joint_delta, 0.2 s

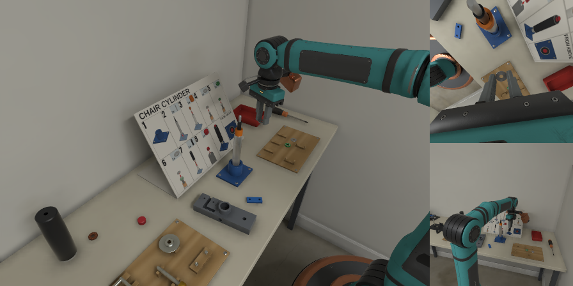R joints -4 -6 104 0 82 97, 598 31 978, 0 -1 -100, 100 -5 0, 24. Base. Camera 94 648 1455, 62 -51 -60, -62 -79 3

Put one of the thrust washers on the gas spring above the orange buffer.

R447506440504555552477 B500500500
